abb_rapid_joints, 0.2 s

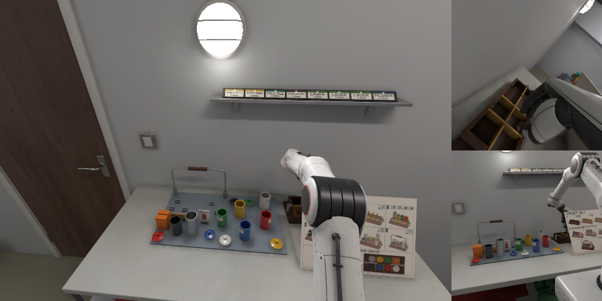R joints 5 45 71 -66 74 76, 759 -201 109, -1 -5 -100, 14 -99 5, 20, tips 22 46 177, 33 87 178, 9 87 178, -14 57 94, -31 55 84. Torso joints 572. Base. Camera 33 163 785, 87 7 -49, 8 -100 0
MoveAbsJ [5.1,44.5,71.2,-65.5,74.4,76.3], vmax, fine, tool0;
g_MoveTo 19.6;
Set_thumb [21.6,46.2,176.8];
Set_index [33.3,87.3,178.0];
Set_middle [8.9,87.0,178.1];
Set_ring [-13.8,57.0,93.6];
Set_little [-30.5,55.4,84.4];
Set_torso [571.9];
Set_base [0.0,0.0,0.0];

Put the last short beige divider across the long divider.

MoveAbsJ [1.1,39.8,78.0,-65.2,70.3,77.2], vmax, fine, tool0;
Set_thumb [21.6,46.0,176.9];
Set_index [33.3,86.5,178.0];
Set_middle [8.8,86.7,178.1];
Set_ring [-13.8,56.9,93.2];
Set_little [-29.8,55.4,84.2];
Set_base [0.2,-0.1,0.0];
